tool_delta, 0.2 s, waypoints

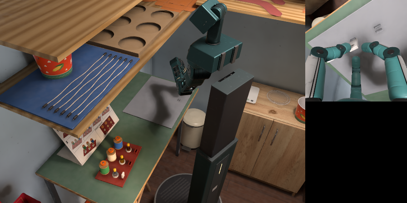R 235 1267 1586, 0 100 0, -100 0 -8, 25, tips 0 -20 152, 18 10 152, -18 10 153. Base. Camera 2223, 1 66 75, 100 -1 0

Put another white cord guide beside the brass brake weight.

R499500506500500500499t500499500i499500501m500500500 B500500500
